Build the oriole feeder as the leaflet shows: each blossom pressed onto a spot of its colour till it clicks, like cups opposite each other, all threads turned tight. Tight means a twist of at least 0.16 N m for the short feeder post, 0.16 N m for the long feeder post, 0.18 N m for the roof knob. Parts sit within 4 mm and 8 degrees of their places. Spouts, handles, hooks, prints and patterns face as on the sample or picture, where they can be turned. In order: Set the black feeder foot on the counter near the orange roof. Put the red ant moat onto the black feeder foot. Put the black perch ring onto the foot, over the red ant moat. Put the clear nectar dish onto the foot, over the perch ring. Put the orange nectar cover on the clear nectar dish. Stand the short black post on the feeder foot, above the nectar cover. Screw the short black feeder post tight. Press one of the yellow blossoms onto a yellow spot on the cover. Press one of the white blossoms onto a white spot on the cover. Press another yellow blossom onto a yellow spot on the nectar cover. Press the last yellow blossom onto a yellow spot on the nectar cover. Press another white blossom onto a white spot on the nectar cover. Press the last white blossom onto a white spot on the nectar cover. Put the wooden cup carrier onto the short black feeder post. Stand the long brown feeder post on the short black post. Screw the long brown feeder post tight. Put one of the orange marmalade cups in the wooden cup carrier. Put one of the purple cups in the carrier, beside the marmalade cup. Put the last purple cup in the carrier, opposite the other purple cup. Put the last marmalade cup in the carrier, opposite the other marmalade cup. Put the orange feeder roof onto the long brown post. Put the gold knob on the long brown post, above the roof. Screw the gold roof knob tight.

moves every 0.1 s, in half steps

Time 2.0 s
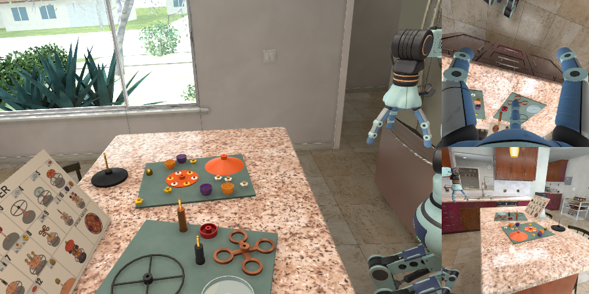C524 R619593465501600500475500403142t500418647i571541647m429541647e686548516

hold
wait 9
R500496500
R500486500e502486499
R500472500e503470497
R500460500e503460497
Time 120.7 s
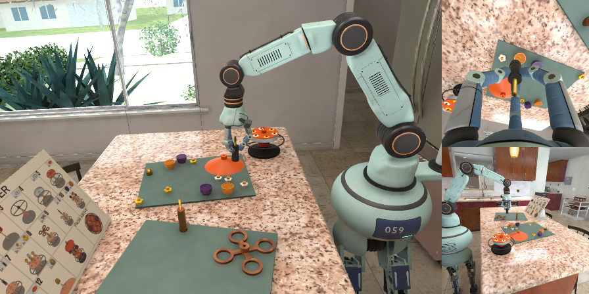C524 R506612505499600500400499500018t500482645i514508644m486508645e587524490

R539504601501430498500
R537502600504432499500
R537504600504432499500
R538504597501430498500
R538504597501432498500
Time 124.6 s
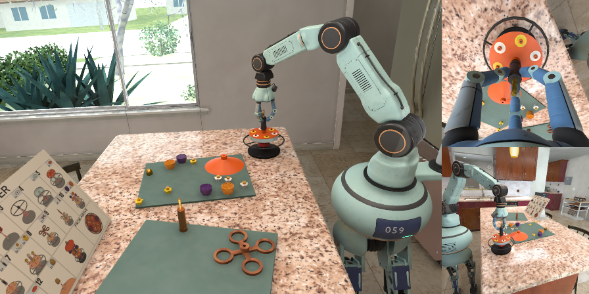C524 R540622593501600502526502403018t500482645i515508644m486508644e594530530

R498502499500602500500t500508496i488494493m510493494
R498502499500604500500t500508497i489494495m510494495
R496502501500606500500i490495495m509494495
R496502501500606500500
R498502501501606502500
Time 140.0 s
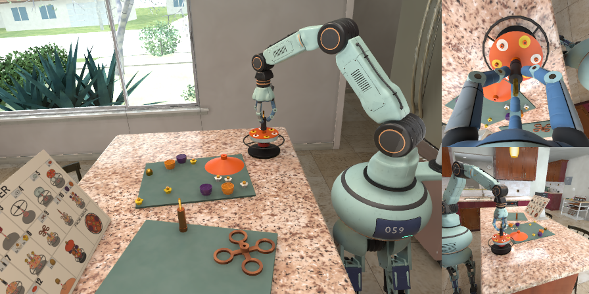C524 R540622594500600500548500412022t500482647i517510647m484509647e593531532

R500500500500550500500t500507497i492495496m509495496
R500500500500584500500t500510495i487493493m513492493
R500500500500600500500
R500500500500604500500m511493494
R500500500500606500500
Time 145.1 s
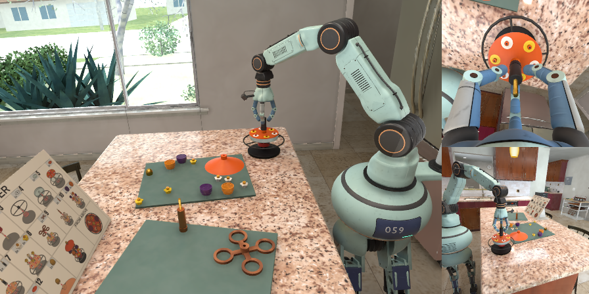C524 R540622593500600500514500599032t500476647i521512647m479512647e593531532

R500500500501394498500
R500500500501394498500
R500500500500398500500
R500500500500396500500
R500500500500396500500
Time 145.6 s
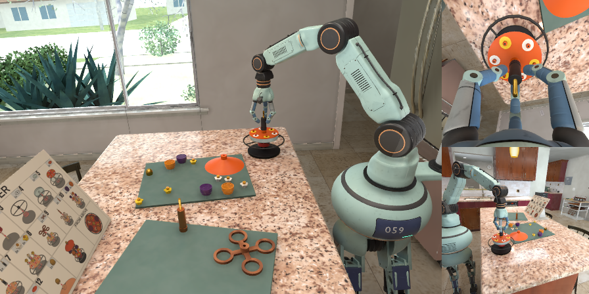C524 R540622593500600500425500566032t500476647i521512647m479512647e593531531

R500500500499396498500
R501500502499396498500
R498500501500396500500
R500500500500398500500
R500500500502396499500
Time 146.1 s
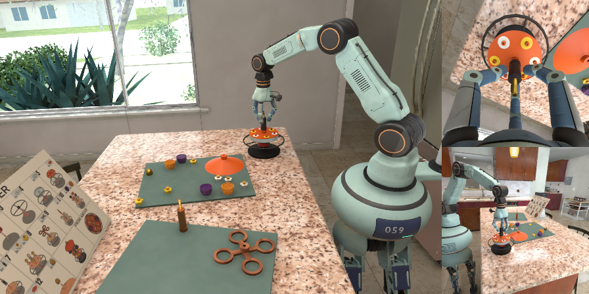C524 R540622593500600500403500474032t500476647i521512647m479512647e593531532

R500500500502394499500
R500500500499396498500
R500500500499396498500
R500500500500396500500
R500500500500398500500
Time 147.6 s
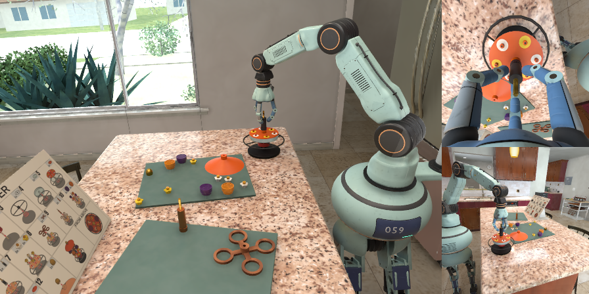C524 R540622593500600500550500413025t500480647i518510647m482510647e593531532

R500500500500514500500t500503498i496497498m504498498
R500500500500550500500t500506497i492495496m508496496
R500500500500584500500t500504498i493496497m506497497
R500500500500600500500t500505498i492497496m506496497
R500500500500604500500t500508497i488495494m509494495
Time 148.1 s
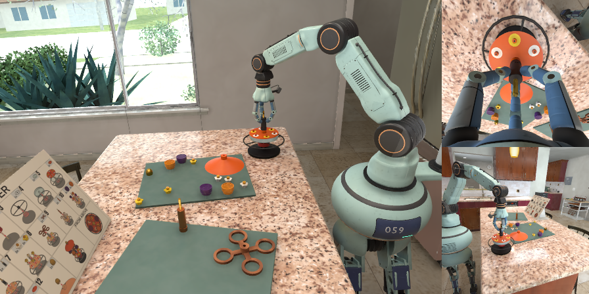C524 R540622593500600500497500400020t500482646i516509646m485509646e593531532

R500500500501606502500t500509496i487494493m511493494
R500500500501606502500t500509496i487494493m512492494
R500500500498604501500t500509496m511492494
R500500500498604501500
R500500500500604500500
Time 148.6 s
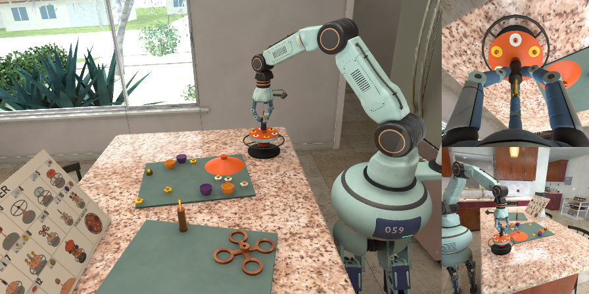C524 R540623594500600500415500448018t500483646i515508646m485508646e593531532

R499498498500604500500
R499500498501604502500
R500500500501604502500
R500498500498602501500
R500500500498602501500
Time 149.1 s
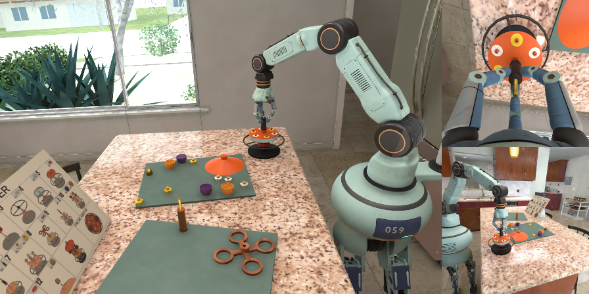C524 R540623593500600500409500541018t500483646i515509646m485508646e593531532

R499500498501606502500
R499500498501604502500
R498500499500606500500
R498500501500604500500
R500500500501604502500
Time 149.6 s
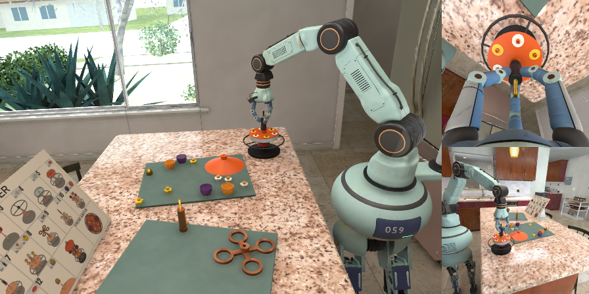C524 R540623593501600500484500599018t500483646i515509646m485508646e593531532

R500500500501604502500
R498500501499606502500
R498500501500604500500
R500500500500604500500
R498500501501604502500
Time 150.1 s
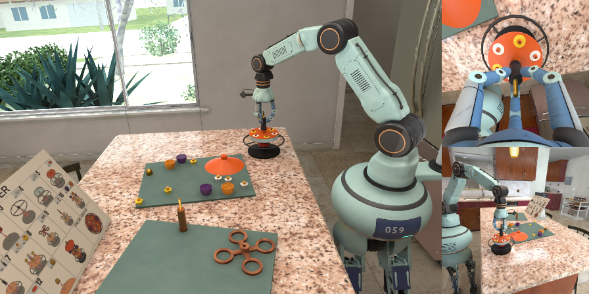C524 R540623593500600500574500567018t500483646i515509646m485508646e593531532

R498500501501602502500
R500500500500604500500
R500500500500606500500
R498500501500604500500
R500500500500604500500
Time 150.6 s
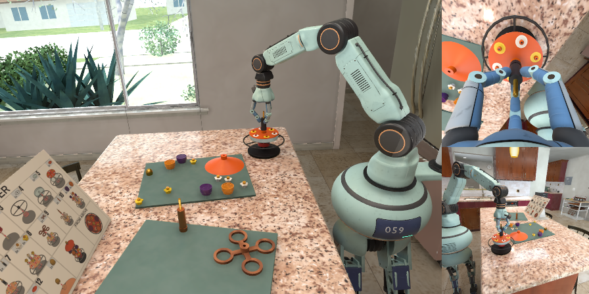C524 R540623593500600500597500476018t500483646i515509646m485508646e593531532

R500500500500598500500
R500500500500562500500
hold
Rt500507497i490495496m510493495
Rt500506498i492496497m508494496
Rt500504498i494497497m506496497
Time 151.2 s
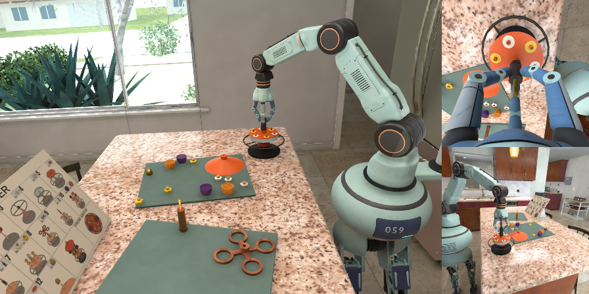C524 R540623593500600500576500435019t500483646i515509646m485508646e593531532

R500500500500498500500t500502499i498499499m502499499
R500500500500496500500t500499500i501500500m499501500
R500500500500494500500t500497500i502501500m497501500
R500500500500486500500t500496500i503502500m496502500
R500500500500450500500
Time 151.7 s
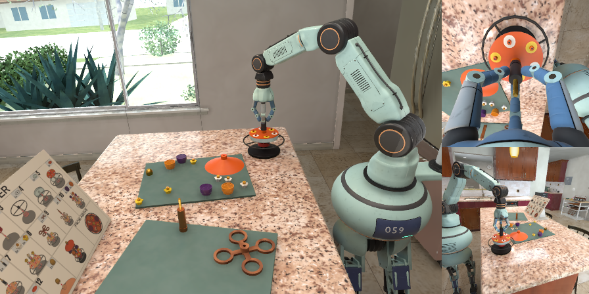C524 R540623593500600500580500440025t500480646i518510646m482510646e593531532

R500500500500414500500t500497500
R500500500500400500500i502501500m499501500
R500500500500398500500t500498500m499501500
R500500500502396499500
R500500500502396499500
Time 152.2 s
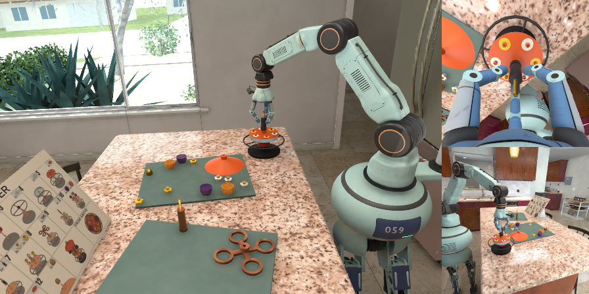C524 R540623593500600500597500524031t500476646i520512646m480511646e593531532

R500500500500394500500i501500500
R500500500500396500500
R500500500500396500500
R500500500499398498500
R500500500499398498500
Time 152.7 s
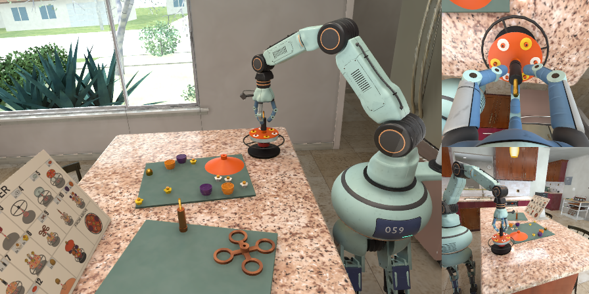C524 R540623593500600500533500594032t500476646i521512646m479512646e593531532

R498500501500396500500
R500500500500396500500
R500500500500396500500
R500500500500394500500
R500500500502396499500
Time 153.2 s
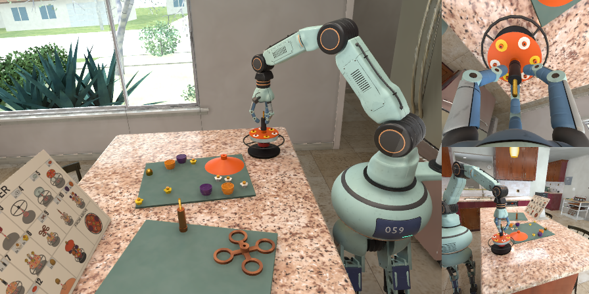C524 R540623593500600500439500579032t500476646i521512646m479512646e593531532

R500500500502398499500
R500500500499396498500
R500500500499396498500
R500500500500398500500
R500500500500394500500
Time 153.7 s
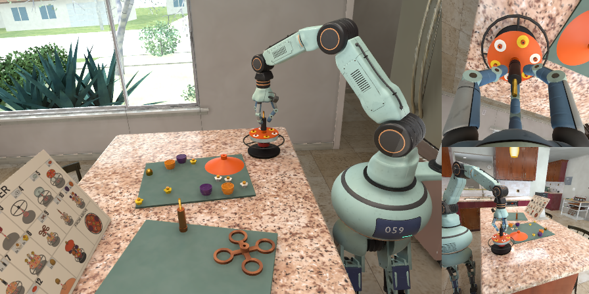C524 R540623593500600500400500494032t500476646i521512646m479512646e593531532

R500500500502396499500
R500500500502396499500
R500500500499394498500
R500500500499398498500
R500500500500396500500
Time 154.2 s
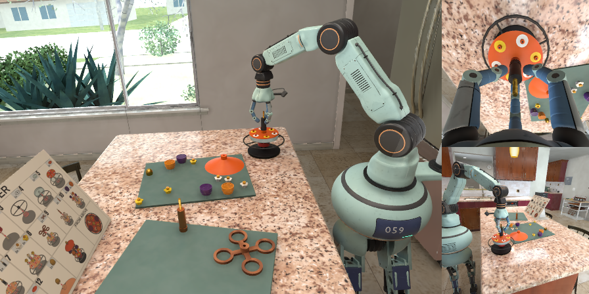C524 R540623593500600500450500414032t500476646i521512646m479512646e593531532

R500500500500394500500
R500500500502394499500
R500500500502396499500
R500500500500404500500
R500500500500438500500
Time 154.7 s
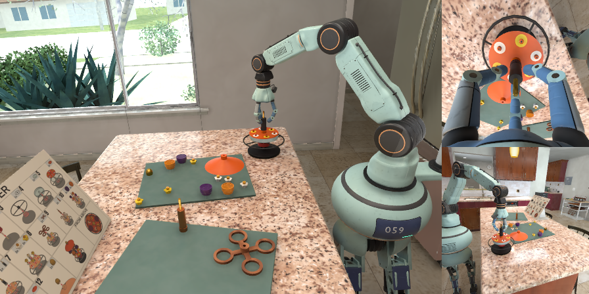C524 R540623593500600500543500410032t500476646i521512646m479512646e593531532

hold
hold
R500500500500500500500
hold
Rt500504500i496498500m504498500
R500500500500502500500
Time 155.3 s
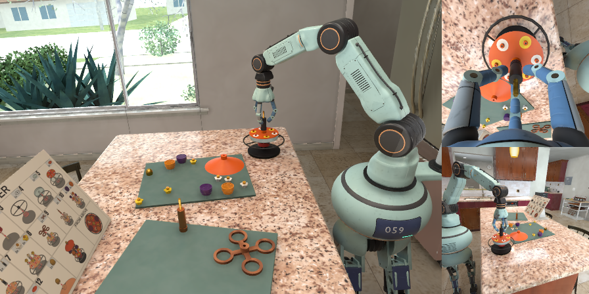C524 R540623593500600500551500414028t500478646i520511647m481511646e593531532

R500500500500504500500i496498500
R500500500500508500500t500504500i496498500m503498500
R500500500500516500500t500502499i496498498m504498498
R500500500500550500500t500506498i492495496m508495496
R500500500500586500500t500506497i491495495m508495496
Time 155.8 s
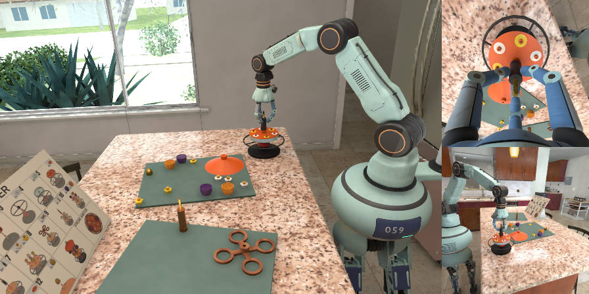C524 R540623593500600500525500403020t500482646i516508646m485509645e593531532

R500500500500602500500
R500500500500606500500t500506497i489495495m508495496
R500498500499606502500t500507497i488495495m510494495
R500498500499606502500t500508496i488495494
R500500500500604500500
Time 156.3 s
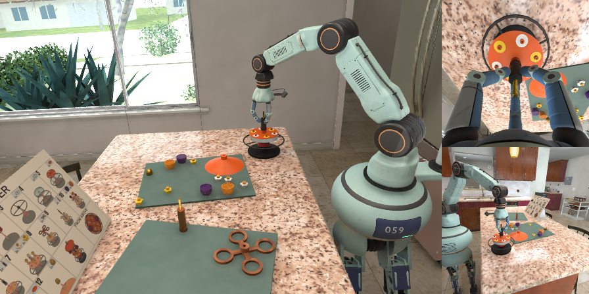C524 R540623594500600500432500427019t500483645i516508646m485508645e593531532

R500500500500606500500
R500498500500606500500
R500498500500606500500
R500500500500604500500
R500498500499606502500
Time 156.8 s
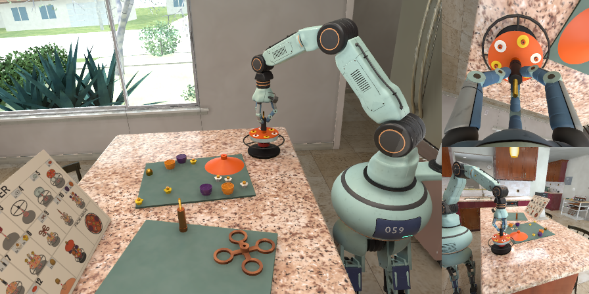C524 R540623594500600500401500517019t500483645i515508646m485508645e593531532

R500498500499608502500
R500500500500606500500
R500500500500606500500
R500498500500606500500
R500498500501606502500
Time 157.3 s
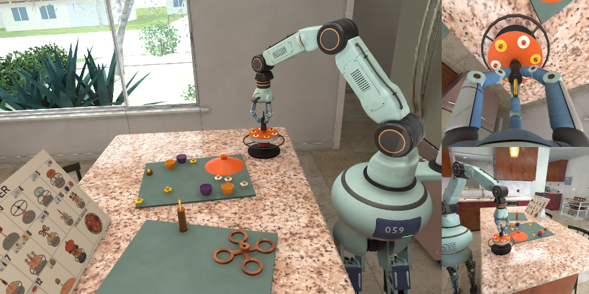C524 R540623594500600500461500592019t500483645i515508646m485508645e593531532

R498500501501606502500
R498498501500606500500
R498498501500604500500
R500500500501606502500
R500500500501606502500t500508497m511493494
